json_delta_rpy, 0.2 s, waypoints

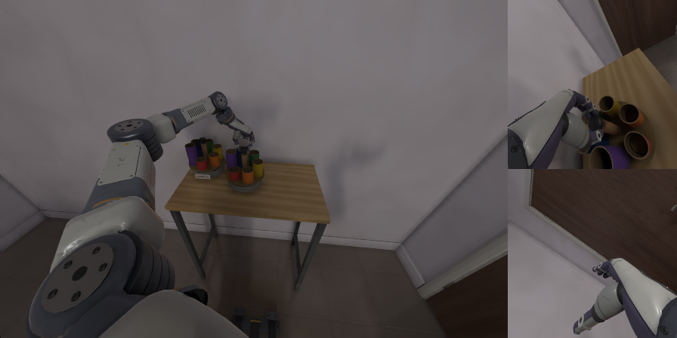R 538 -245 411, 88 47 10, 46 -89 5, 96, tips 15 -12 123, 21 106 124, 4 106 125, -13 107 122, -28 104 102. L 600 529 201, -1 2 -100, -78 63 2, 25, tips 16 -26 124, 24 -66 125, 6 -66 125, -10 -43 56, -22 -41 51. Head 41 37. Camera 118 55 587, 61 52 -60, 65 -76 0

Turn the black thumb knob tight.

{"right": {"position": {"x": -1.5, "y": 0.5, "z": 0.7}, "rotation": {"roll": -0.1, "pitch": -0.1, "yaw": 0.0}}, "left": {"position": {"x": -0.8, "y": -0.4, "z": 0.5}, "rotation": {"roll": -0.5, "pitch": -0.6, "yaw": 12.3}, "grip": 0.10, "thumb": {"thumb_x": -1.9, "thumb_y": -17.4, "thumb_z": -5.0}, "index": {"index_x": -1.3, "index_y": 6.8, "index_z": -2.3}, "middle": {"middle_x": -0.2, "middle_y": 7.5, "middle_z": -3.0}, "ring": {"ring_x": -0.1, "ring_y": -0.6, "ring_z": -0.3}, "little": {"little_x": 0.8, "little_y": 0.9, "little_z": 0.6}}, "head": {"pan": -0.3, "tilt": 0.1}}
